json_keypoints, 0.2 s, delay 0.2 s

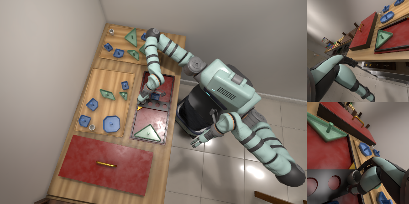R 519 -275 47, 0 -1 -100, 99 -10 0, 30, tips 13 10 105, 12 68 105, 5 37 61. L 440 97 151, 0 0 -100, -100 0 0, 81, tips 13 10 103, 18 -89 104, 3 -90 105. Base. Camera 692 -16 978, -22 -22 -95, -76 65 3
{"right": {"points": [518.9, -274.5, 166.9, 494.4, -272.7, 46.8, 544.0, -277.9, 47.0], "thumb": [13.1, 10.2, 104.7], "index": [12.2, 68.5, 105.4], "middle": [5.4, 36.8, 60.8]}, "left": {"points": [439.8, 96.8, 271.4, 389.6, 97.0, 151.3, 490.2, 96.7, 151.4], "thumb": [12.7, 10.3, 103.3], "index": [17.8, -89.0, 104.3], "middle": [3.5, -89.5, 105.2]}, "base": [0.0, 0.0, 0.000]}

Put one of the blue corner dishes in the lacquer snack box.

{"right": {"points": [518.1, -275.9, 177.9, 501.0, -274.6, 57.8, 536.8, -278.5, 58.0], "thumb": [13.2, 18.1, 104.7], "index": [13.2, 60.0, 105.4], "middle": [5.4, 36.8, 62.0]}}
